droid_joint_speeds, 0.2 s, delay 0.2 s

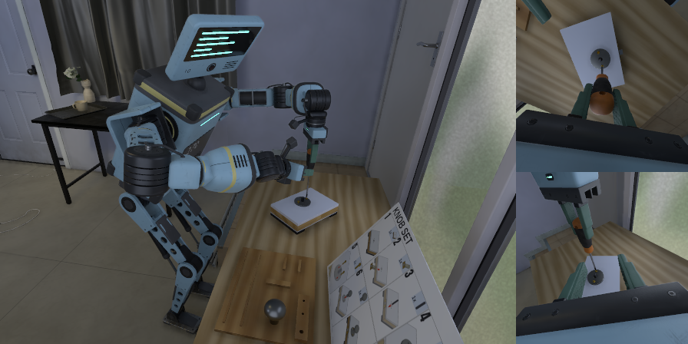R joints 134 58 -113 113 -40 16 126, 550 -126 244, 40 83 -38, 91 -40 8, 52. L joints 124 6 -81 68 -88 101 -92, 564 1 238, 1 -1 -100, -42 91 -1, 32. Torso joints 391. Base. Camera 650 -1007 692, -24 85 -47, 96 29 3

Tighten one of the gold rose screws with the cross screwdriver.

[0.00, 0.00, 0.00, 0.00, 0.00, 0.00, 0.00, 0.53, 0.01, -0.02, -0.02, -0.03, 0.01, 0.01, 2.16, 1.00, 0.000, 0.000, 0.000, 0.00]
